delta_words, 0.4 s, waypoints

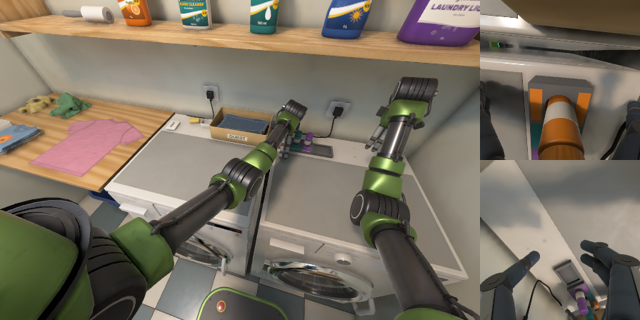R 519 444 515, 0 100 0, -66 0 -75, 62, tips 0 -40 145, 12 39 146, -12 39 146. L 222 580 652, 0 100 0, 26 0 96, 126, tips 0 102 127, 12 -102 129, -12 -102 129. Base. Camera 583, 0 73 69, 100 0 0

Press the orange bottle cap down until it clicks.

R away 1 open 1t500500500i500500500m500500500 L left 1 down 17 near 2 tipnear 1 tipleft 1t500501499i500501500m500500500 B500500500
